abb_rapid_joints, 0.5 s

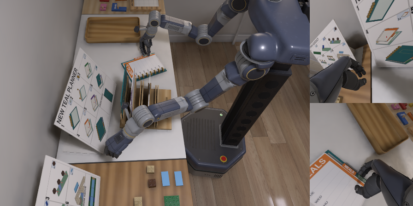R joints 19 29 -24 79 8 -94 59, 524 -202 34, -19 44 -88, 58 -67 -46, 32, tips 15 23 124, 24 70 125, 6 71 126, -10 41 66, -21 39 60. L joints 9 36 29 76 -16 -67 -2, 567 468 96, 5 3 -100, -80 -60 -6, 8, tips 15 -36 125, 23 -58 126, 6 -58 125, -10 -40 66, -22 -39 59. Torso joints 582. Base. Camera 393 879 1075, 3 -57 -82, -99 -11 4
T_ROB_R: MoveAbsJ [18.7,29.0,-24.2,78.7,7.5,-94.0,58.9], vmax, fine, tool0;
T_ROB_R: g_MoveTo 32.0;
T_ROB_R: Set_thumb [15.2,23.5,124.1];
T_ROB_R: Set_index [23.7,70.3,125.4];
T_ROB_R: Set_middle [5.8,70.6,125.6];
T_ROB_R: Set_ring [-9.8,40.6,65.7];
T_ROB_R: Set_little [-21.5,38.6,59.6];
T_ROB_L: MoveAbsJ [9.2,35.5,28.8,76.5,-15.5,-67.3,-1.9], vmax, fine, tool0;
T_ROB_L: g_MoveTo 7.9;
T_ROB_L: Set_thumb [14.7,-35.5,124.8];
T_ROB_L: Set_index [23.4,-58.3,125.5];
T_ROB_L: Set_middle [6.2,-58.4,125.1];
T_ROB_L: Set_ring [-10.1,-40.0,65.7];
T_ROB_L: Set_little [-21.8,-39.4,59.2];
Set_torso [581.7];
Set_base [0.0,0.0,0.0];

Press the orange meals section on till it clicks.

T_ROB_R: MoveAbsJ [12.0,37.0,-23.3,70.7,9.2,-102.2,66.4], vmax, fine, tool0;
T_ROB_R: g_MoveTo 20.0;
T_ROB_R: Set_thumb [15.2,28.8,124.1];
T_ROB_R: Set_index [23.7,63.0,125.5];
T_ROB_R: Set_middle [6.3,62.3,125.7];
T_ROB_R: Set_ring [-9.8,40.6,64.9];
T_ROB_R: Set_little [-21.3,38.6,59.7];
T_ROB_L: MoveAbsJ [9.2,35.5,28.8,76.6,-15.5,-67.4,-1.9], vmax, fine, tool0;
T_ROB_L: g_MoveTo 7.8;
T_ROB_L: Set_thumb [14.0,-34.7,124.5];
T_ROB_L: Set_index [23.5,-58.9,125.6];
T_ROB_L: Set_ring [-10.1,-40.0,65.8];
T_ROB_L: Set_little [-21.6,-39.4,59.2];
